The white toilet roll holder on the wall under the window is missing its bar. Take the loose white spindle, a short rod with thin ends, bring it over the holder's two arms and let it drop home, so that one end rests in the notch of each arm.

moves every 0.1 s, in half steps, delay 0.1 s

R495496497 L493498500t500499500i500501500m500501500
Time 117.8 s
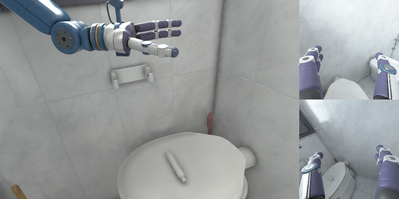C528 R548535235564506577570538439126t500425646i512574647m488574647e469470151 L511517347598507481480516403126t500575645i512426647m488426647e387462364

R498498492 L495502513503494502500t500488500i500512500m500512500
L497508517510488506500
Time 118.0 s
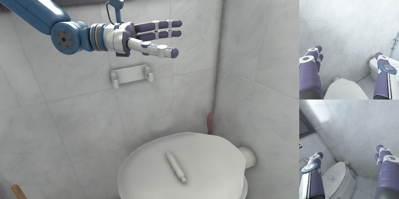C528 R548535234564506577570538439126t500425646i512574647m488574647e469470152 L511517347598507481480516403126t500574646i512427647m488427647e387462363

L500516521517484510500t500489500i500511500m500511500
L501524526523482513500t500493499i500511499m500511499
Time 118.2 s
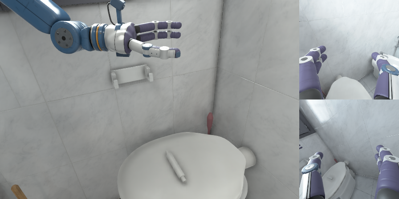C528 R548535234564506577569538439126t500425646i512574647m488574647e469470152 L512519349598510486484520403110t500564646i512437647m488437647e388461363

R497498494 L499530530525478517500t500494500i500511500m500511500
L500532532529476521500t500494500i500511500m500511500
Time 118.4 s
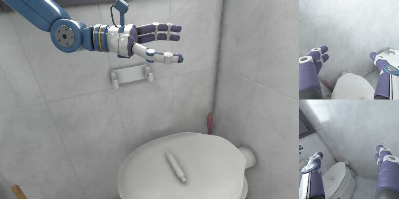C528 R548535234564506577569538439126t500425646i512574647m488574647e469470152 L513522352598516493489527404100t500560646i512443647m488443647e390459361

L498534531533478523500t500494500i500512500m500512500
L497536530532480525500t500493500i500512500m500512500
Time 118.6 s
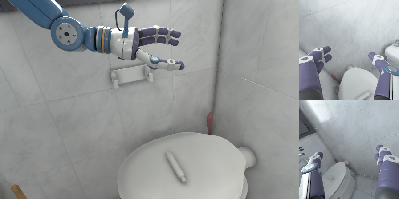C528 R548535234564506577569538439126t500425646i512574647m488574647e469470152 L513526355597524504494537407091t500557646i512449647m488449647e393456357

L494540531530482529500t500492500i500512500m500512500
L493540528529484530500t500491500i500512500m500512500
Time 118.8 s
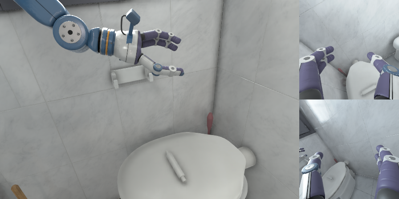C528 R548535234564506577569538439126t500425646i512574647m488574647e469470152 L513530359594532513497547412079t500553646i512457647m488457647e397453353

L493540524529486533500t500491500i500512500m500512500
L491540520529488535500t500491500i500505500m500505500
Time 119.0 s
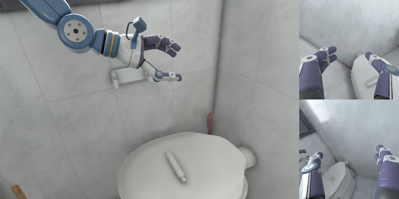C528 R548535234564506577569538439126t500425646i512574647m488574647e469470152 L513535362589540522495555417067t500548646i512463647m488463647e402451348

L490540517529490535500t500491500i500505500m500505500
L490540517528492536500t500489500
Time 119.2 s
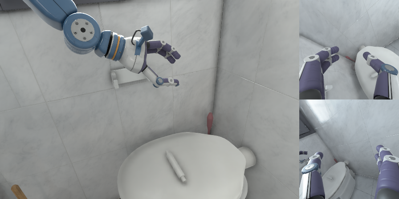C528 R548535234564506577569538439126t500425646i512574647m488574647e469470152 L512540364582548529491563423058t500542646i512467647m488467647e407449343

L490544513525494537500t500499500i500502500m500502500
L491544511524496539500t500491498i500509498m500509498
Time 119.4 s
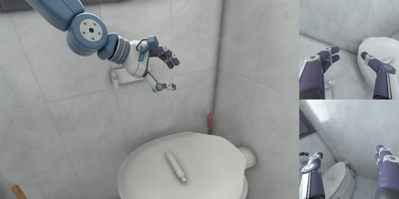C528 R548535234564506577569538439126t500425646i512574647m488574647e469470152 L512544366575555536484569429050t500536646i512469647m488469647e412448337

L492546507523500541500t500495500i500501500m500501500
L490548501520502541500t500490498i500506499m500506499
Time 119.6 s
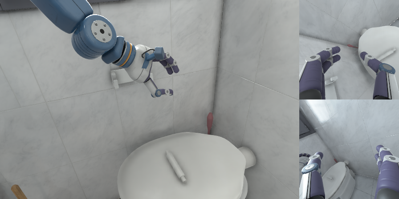C528 R548535234564506577569538439126t500425646i512574647m488574647e469470152 L511550367566562542475571435044t500534645i512473646m488473646e418449332

L489552499519504543500t500499501i500497501m500497501
L490554494517506542500
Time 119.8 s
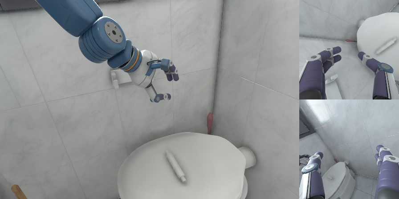C528 R548535234564506577569538439126t500425646i512574647m488574647e469470152 L510555367557568546463571440039t500529645i512474646m488474646e423450327

L490560490513508542500t500502501
L487562486510510543500i500498500m500498500
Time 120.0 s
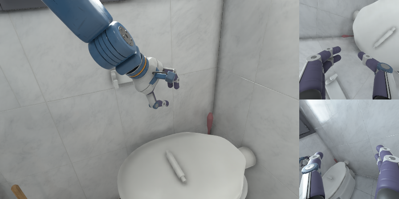C528 R548535234564506577569538439126t500425646i512574647m488574647e469470152 L509561366547573549451568446042t500531646i512472647m488472647e429452323

L489566482507514543500
L491570476503516543500
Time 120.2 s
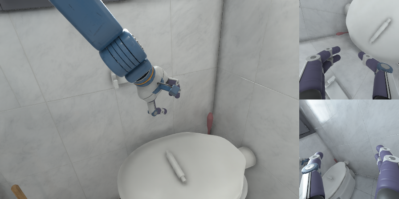C528 R548535234564506577569538439126t500425646i512574647m488574647e469470152 L509568365537578550439561450043t500531646i512471647m488471647e434456320

L494574471498518540500
L494582467494522538500
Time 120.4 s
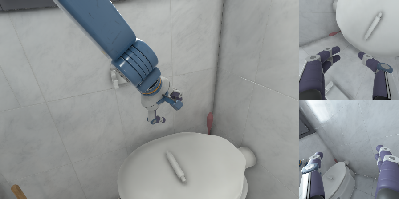C528 R548535234564506577569538439126t500425646i512574647m488574647e469470152 L508575362528583548427551454044t500531646i512470647m488470647e439461317

L497588466491524536500
L498592467487524531500
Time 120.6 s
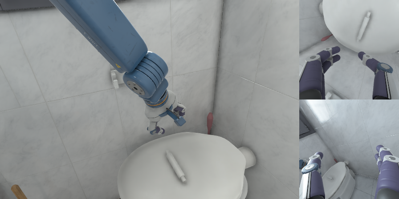C528 R548535234564506577569538439126t500425646i512574647m488574647e469470152 L508584359520587544417539459044t500531646i512470647m488470647e444467316

L500590472487522523500
L500580484489516515500
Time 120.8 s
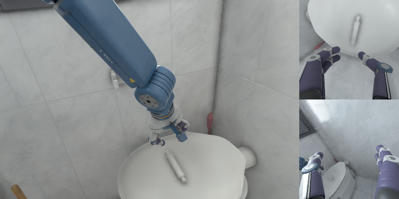C528 R548535234564506577569538439126t500425646i512574647m488574647e469470152 L509594355513591538411528465044t500531646i512470647m488470647e449474316

L499560495493510508500
L496546502496506502500
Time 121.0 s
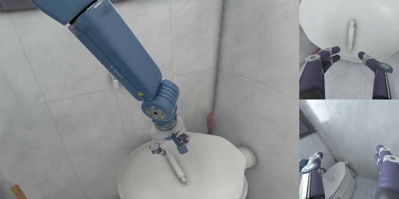C528 R548535234564506577569538439126t500425646i512574647m488574647e469470152 L509602354511593535408522469044t500531646i512470647m488470647e452481318

L497526505
L496510502
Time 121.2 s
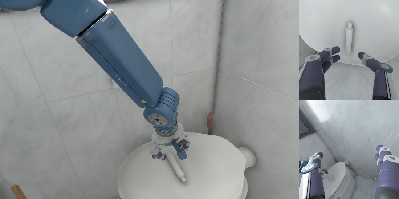C528 R548535234564506577569538439126t500425646i512574647m488574647e469470152 L509607354511594534407521470044t500531646i512470647m488470647e453485319

L496500500
hold
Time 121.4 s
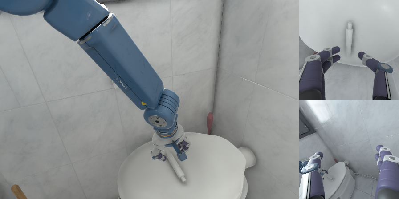C528 R548535234564506577569538439126t500425646i512574647m488574647e469470152 L509608355511594534407522470044t500531646i512470647m488470647e454486320

hold
L496498500500500500500
L497500501t500495500i500505500m500505500
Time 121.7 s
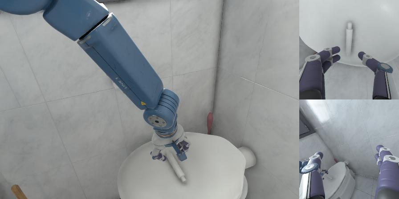C528 R548535234564506577569538439126t500425646i512574647m488574647e469470152 L509608355511594534407522470044t500531646i512470647m488470647e454486320

L500514504
L499528509t500495500i500505500m500505500
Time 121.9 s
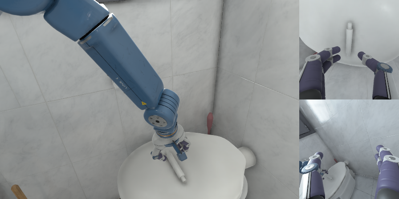C528 R548535234564506577569538439126t500425646i512574647m488574647e469470152 L509608355511594533407521470040t500529646i512472647m488472647e454486320

L502542513i500501500m500501500
L503548515t500493498i500505499m500505499
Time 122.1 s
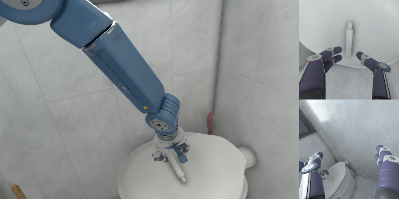C528 R548535234564506577569538439126t500425646i512574647m488574647e469470152 L510612356511594533407521470034t500526646i512475647m488475647e454489321

L502550517t500498500i500501500m500501500
L500546516t500494498i500505499m500505499
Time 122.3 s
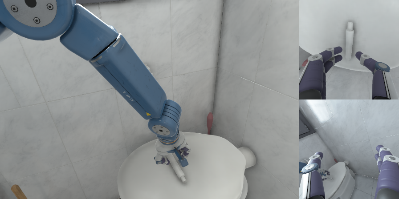C528 R548535234564506577569538439126t500425646i512574647m488574647e469470152 L511618358511594533407521470030t500523645i512476646m488476646e455495323

L499540513t500502501i500500501m500500501
L499530511
